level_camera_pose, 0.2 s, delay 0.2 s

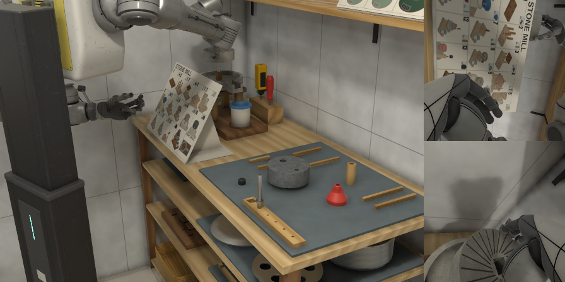R 7 427 2022, 0 100 -1, 31 1 95, 104, tips 8 -16 130, 26 123 128, 7 124 130, -12 121 128. L -281 491 1636, 78 -49 -39, -63 -53 -57, 29, tips 15 -28 134, 26 -73 135, 6 -74 135, -11 -44 71. Base. Camera 1520, -1 37 93, 100 3 0
R502607755500600499531501595104t500500500i500500500m500500500r500500500 L430623659578451461437447443029t500500500i500500500m500500500r500500500 B500500500

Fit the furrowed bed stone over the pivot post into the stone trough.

R501610758500600500530500595104t500545503i498473507m500482503r500491502 L430623659578451460437447443029t500500499
